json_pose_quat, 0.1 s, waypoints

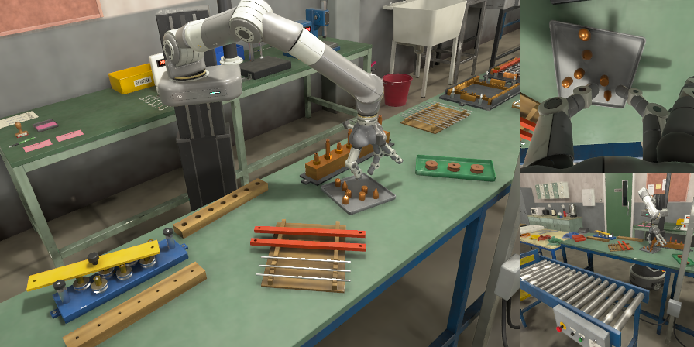R 404 559 84, 0 0 -100, -43 90 0, 28, tips 0 -27 176, 30 124 158, 0 24 178, -30 122 159. Base. Camera 1590 191 801, -87 2 -50, 7 99 -9
{"arm": {"position": [0.404, 0.559, 0.084], "rotation": [0.002, 0.222, -0.975, -0.001], "gripper": 0.028, "thumb": [0.000, -0.027, 0.176], "index": [0.030, 0.124, 0.158], "middle": [0.000, 0.024, 0.178], "ring": [-0.030, 0.122, 0.159]}, "base": [0.000, 0.000, 0.000]}

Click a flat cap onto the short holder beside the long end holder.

{"arm": {"position": [0.408, 0.559, 0.082], "rotation": [0.000, 0.183, -0.983, 0.002], "gripper": 0.027, "middle": [0.000, 0.025, 0.178], "ring": [-0.030, 0.126, 0.156]}, "base": [0.000, 0.000, 0.001]}
